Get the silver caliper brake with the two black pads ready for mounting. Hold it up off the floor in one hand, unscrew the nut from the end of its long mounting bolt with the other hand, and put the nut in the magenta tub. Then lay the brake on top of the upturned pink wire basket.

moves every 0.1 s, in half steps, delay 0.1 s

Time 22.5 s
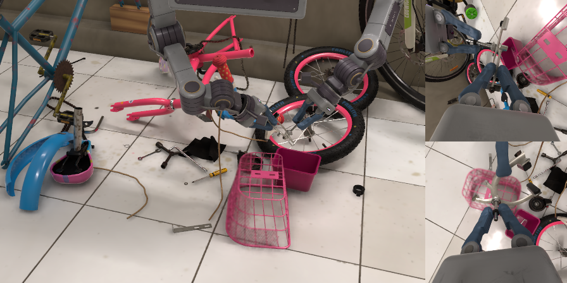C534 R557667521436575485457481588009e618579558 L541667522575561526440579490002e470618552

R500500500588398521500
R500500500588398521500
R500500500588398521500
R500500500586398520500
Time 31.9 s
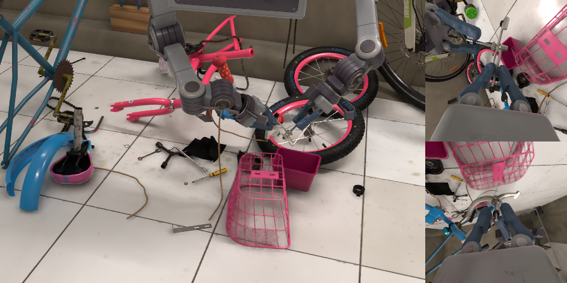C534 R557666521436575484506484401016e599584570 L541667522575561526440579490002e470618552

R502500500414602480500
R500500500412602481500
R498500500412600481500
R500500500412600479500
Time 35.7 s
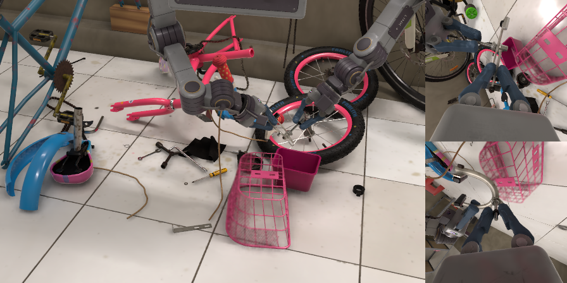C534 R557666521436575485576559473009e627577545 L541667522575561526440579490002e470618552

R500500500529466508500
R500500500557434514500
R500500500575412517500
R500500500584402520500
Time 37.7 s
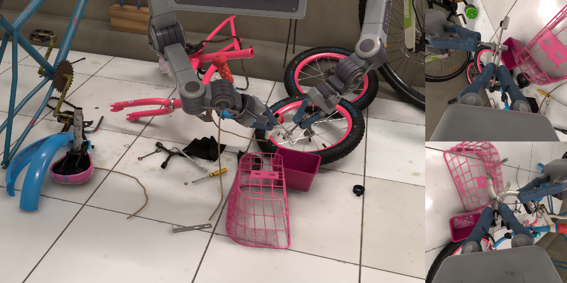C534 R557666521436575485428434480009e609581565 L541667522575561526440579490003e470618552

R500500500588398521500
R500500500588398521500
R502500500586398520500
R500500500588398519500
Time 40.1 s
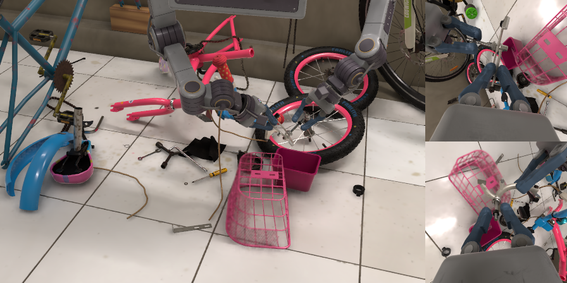C534 R557666521436575485428448547016e613580562 L541667522575561526440579490003e470618552

R500500500414602480500
R500500500414602480500
R500500500414602480500
R500500500412602479500
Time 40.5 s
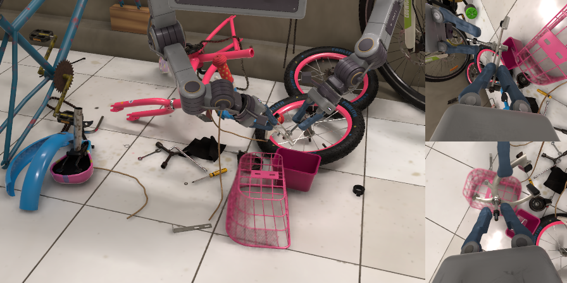C534 R557666521436575485477500597016e619578557 L541667522575561526440579490003e470618552

R500500502412602479500
R500500502412602479500
R500500500414602480500
R500500500414602480500
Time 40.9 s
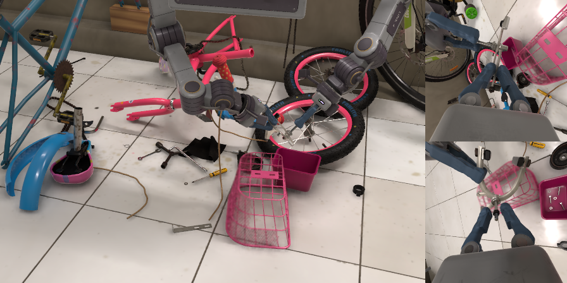C534 R557666521436575485530543585016e622577554 L541667522575561526440579490003e470618552

R500500500414602480500
R500500500412600479500
R500500500412600479500
R500500500416596480500
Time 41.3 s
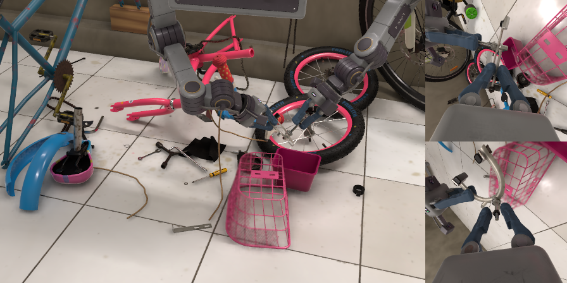C534 R557666521436575484574566513016e625577548 L541667522575561526440579490003e470618552

R502500500441568487500
R502500500469536493500
hold
hold
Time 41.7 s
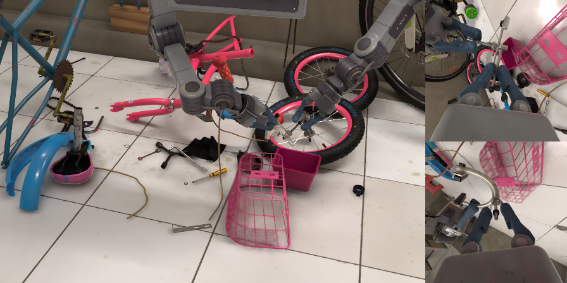C534 R557666521436575484576560474016e627577545 L541667522575561526440579490003e470618552

hold
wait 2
R500500498502500500491
hold
hold
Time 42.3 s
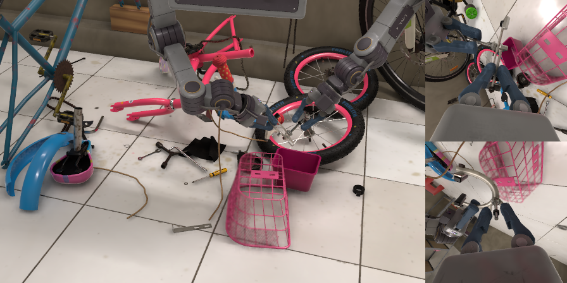C534 R557666521436575485576560474016e627577545 L541667522575561526440579490003e470618552

hold
hold
hold
hold
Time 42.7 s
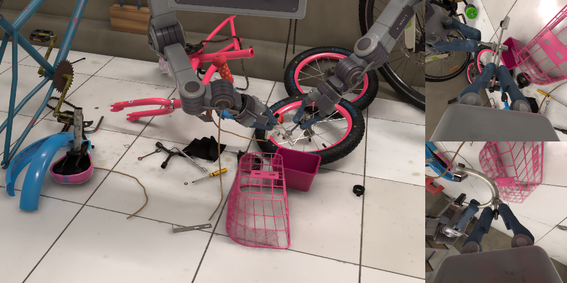C534 R557666521436575485576560474009e627577545 L541667522575561526440579490003e470618552

hold
R500500500504494501500
R500500500527466506500
R500500500555434514500
R498500500576412519496
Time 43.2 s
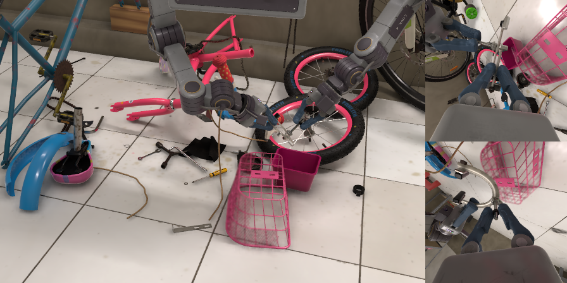C534 R557666521436575484577563487009e627577546 L541667522575561526440579490003e470618552

R498500500584402520500
R500500500586400522500
R500500500588398521500
R500500500588398521500
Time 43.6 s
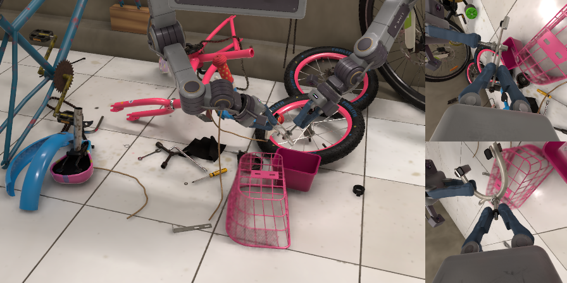C534 R557666521436575485550556566009e623577551 L541667522575561526440579490003e470618552

R500500500588398519500
R500500500586398520500
R498500500586398520500
R498500500586398522500
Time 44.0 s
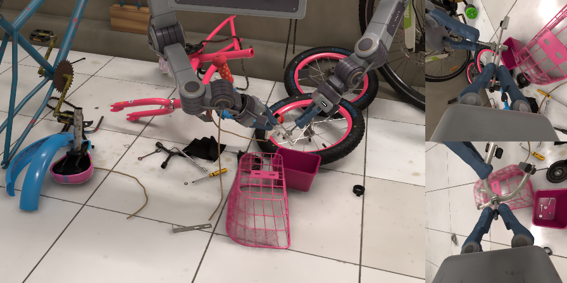C534 R557666521436575485500520598009e621578555 L541667522575561526440579490003e470618552

R500500500586398522500
R500500498586398522500
R500500498588398519500
R500500498588398519500
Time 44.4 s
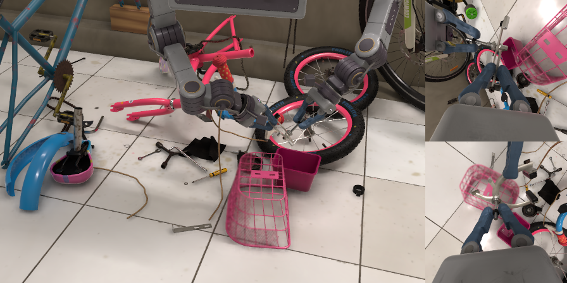C534 R557666521436575485440463571009e615579561 L541667522575561526440579490003e470618552

R500500500588398519500
R500500500586398520500
R500500500586398520500
R500500500586398522500
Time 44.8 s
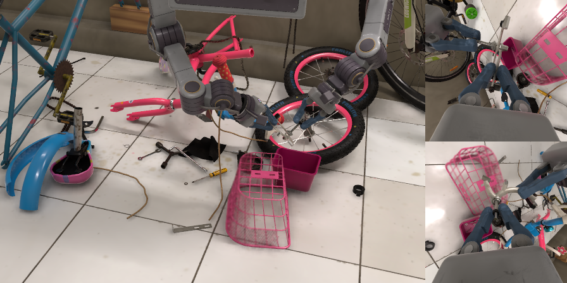C534 R557666521436575485424435499009e610580564 L541667522575561526440579490003e470618552

R500500500586398522500
R502498500588398521500
R502498500588398521500
R502498500588398521500
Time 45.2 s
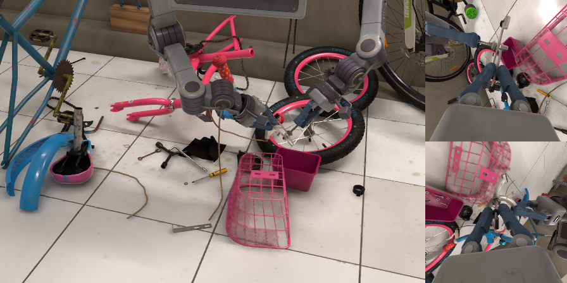C534 R558666521436575485449443435009e607581567 L541667522575561526440579490003e470618552

R502498502588398519500
R502498502588398519500
R502498500582404518500
R502498500559432513500
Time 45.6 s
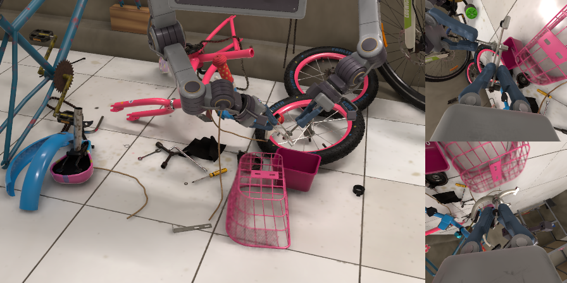C534 R558665521436575484506485401009e602583569 L541667522575561526440579490003e470618552

hold
hold
hold
hold
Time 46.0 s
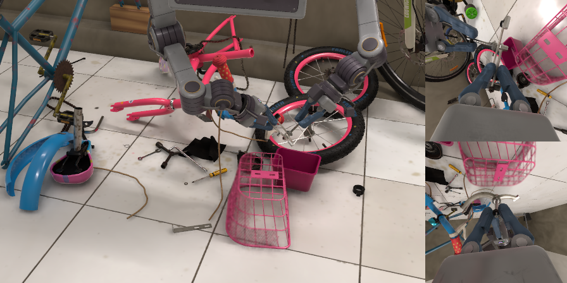C534 R558665521436575485528505404009e599584570 L541667522575561526440579490003e470618552

hold
R506494501
R512486502
R521476505
R529472508
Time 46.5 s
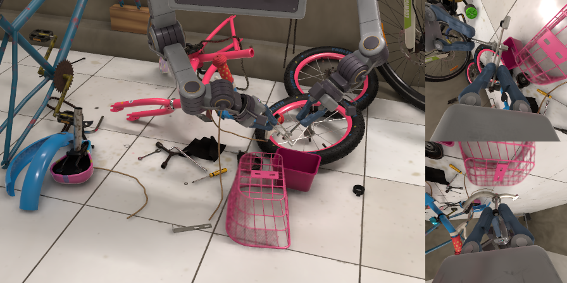C534 R560663521436575485528505404009e600582571 L541667522575561526440579490003e470618552

R539482520505500495500
R545500534510502486500
R540542553517506477500
R532582566522508468500 L498500500
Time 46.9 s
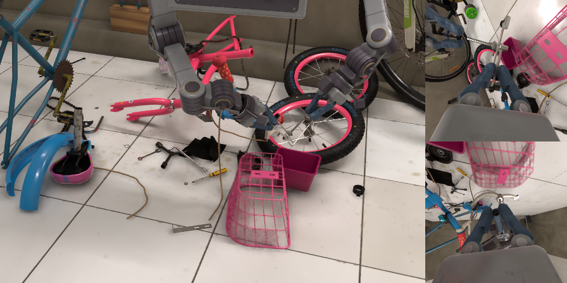C534 R566662525439579488528507404009e602578571 L541667522575561526440579490003e470618552

R514612569525508464500 L491506495497506496500
R500624565527508462500 L482516490493512491500
R488630558526508460500 L471528484488520486500
R484630555528510459500 L463538479483524484500
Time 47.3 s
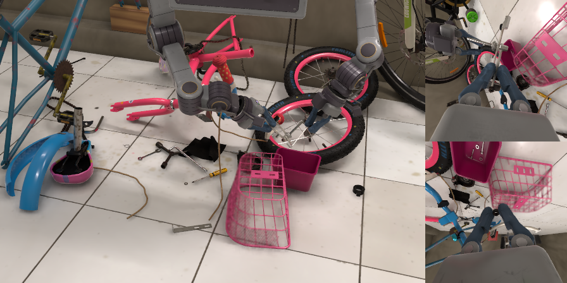C534 R569681536456590502526515405009e599583571 L540668521578559522442581490003e469618553

R486628553528510459500 L458542476481528483500
R489622550527510462500e452572461 L456544474479530481500
R494598539521508466500e462560461 L458544474477530481500
R498568529518506471500e471544466 L458544474479530483500
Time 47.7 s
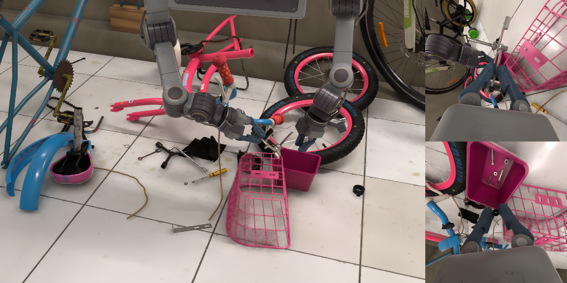C534 R566703545477596518525524406009e589596566 L533676517586551503449585490003e465617558

R500536516511504480500 L466534479482526485500
L475524483486522488500
R502504502 L487514492491514493500
hold
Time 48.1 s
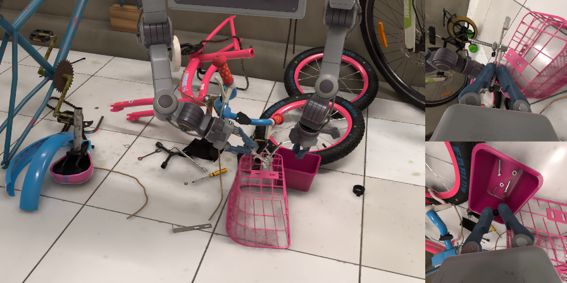C534 R566709548488596525526527407009e585602561 L527681513589543484455588488003e463617559

hold
hold
hold
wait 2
R500510502498496498500 L500498500500500498500
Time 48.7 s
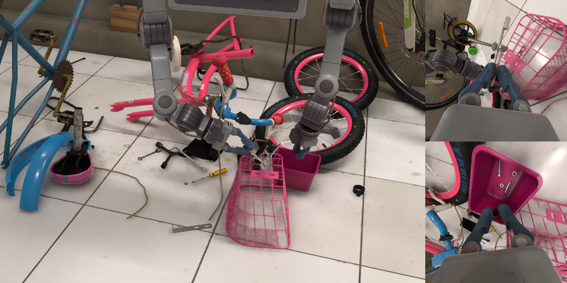C534 R566709548488596525526527407009e586602561 L527682513589543482455588488003e463617559

R501522504498492498500
R499542506495488497500
R499558508495484495500
R498572510493482493500
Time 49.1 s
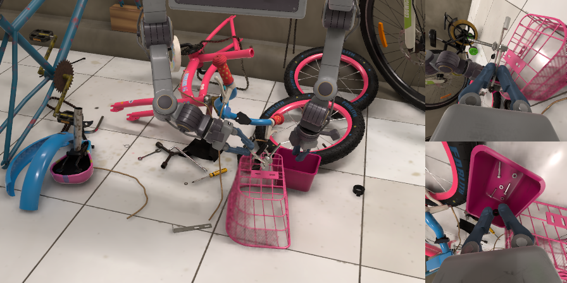C534 R566713548488596523530526408009e584604560 L527682513589542482456589488003e462617559

R496578511493482493500
R496574511495484493500
R496562511495488495500
R497544509
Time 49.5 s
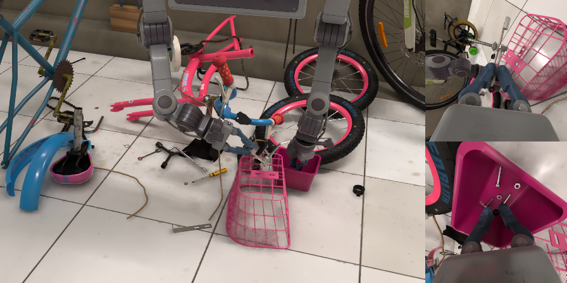C534 R566726550489598518540521411009e577612549 L527682513589542482456589488003e462617559

R499528506500498498510
hold
hold
hold
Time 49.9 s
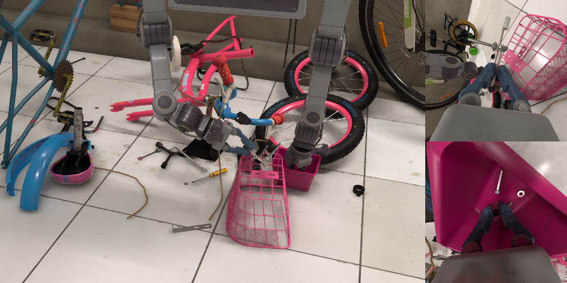C534 R565732551490598516543519412011e573617535 L527682513589542482456589488003e462617559

hold
hold
hold
hold
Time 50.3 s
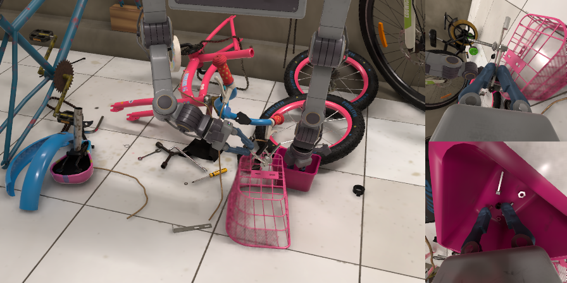C534 R565732551490598517543519412019e573618534 L527682513589542482456589488003e462617559

R498494500 L500502500
R500484498 L500506500
R504466497 L502512500
R509448495 L502516502500502500500
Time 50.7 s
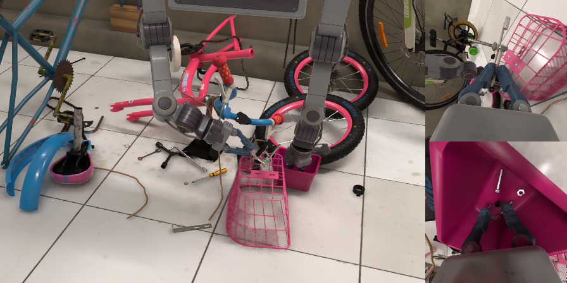C534 R565731551490598517543520412019e573616539 L527682513589542482456589488003e462617559

R511430490 L504522501
R510418484 L502526500
R510412482 L500526498500502500500
R510412482 L498524498
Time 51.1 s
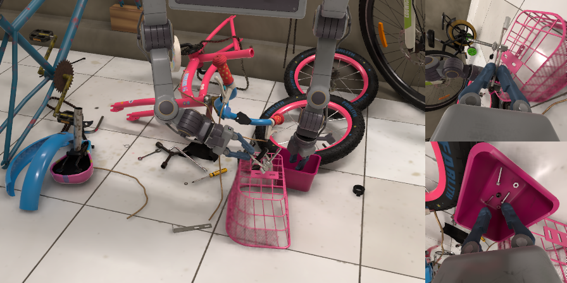C534 R567719549490598517543520412019e578608556 L528686513589542482456589488003e463618556

R508420487 L496518499
R508430489500500500521 L496514499
R507448491 L496510499
R505464493 L496510499498500500514
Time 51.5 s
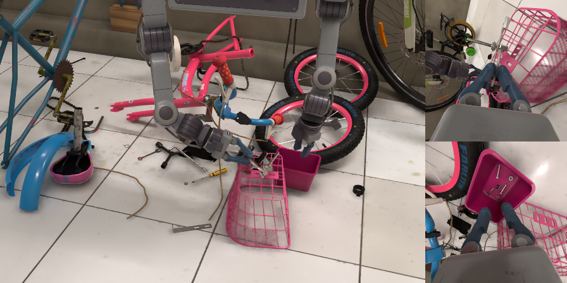C534 R568705547490598517543519412019e580598567 L527689513589542481456589488002e463619552

R502480498
Re509494503
hold
hold
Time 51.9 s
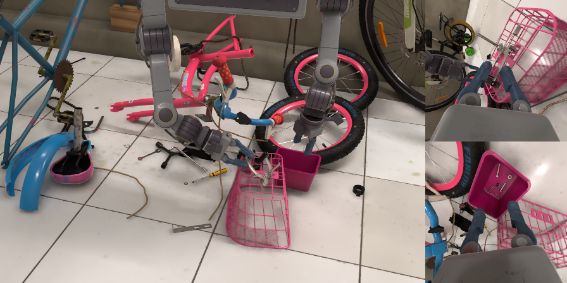C534 R569702546490598517543520412040e582595569 L526690512589542481456589487020e463619550

hold
hold
R500500500
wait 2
L498500502
L492498503
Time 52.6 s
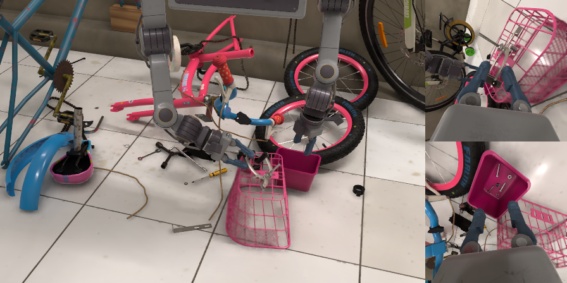C534 R569702546490598517543520412040e582595569 L526690512589542481456589487020e463619550

L483498507
L475496508
L465490509
L457484510
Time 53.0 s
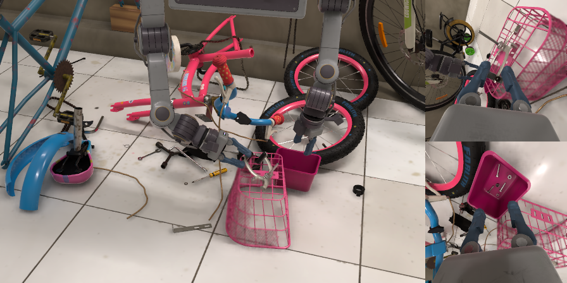C534 R569702546490598517543520412040e582595569 L524690513589542481456589488020e461619552

L451472509
L447460512500500500520
L447452512
L451452511
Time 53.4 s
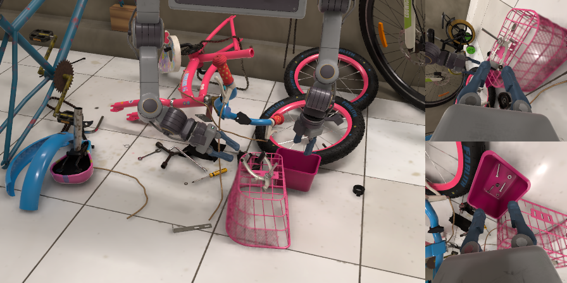C534 R569702546490598517543520412040e582595569 L515685515589542481455588488022e457617558

L463460510
L475470506
hold
L494492501
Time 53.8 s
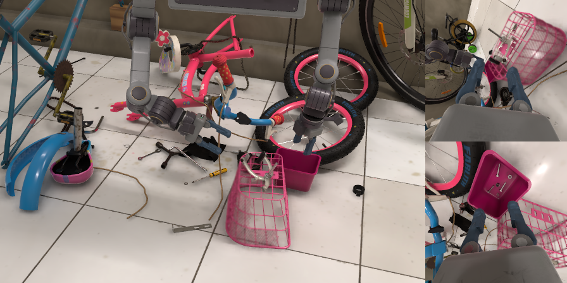C534 R568702546490598517543520412040e582595569 L509678517589542481455588487040e452614565

hold
hold
hold
hold
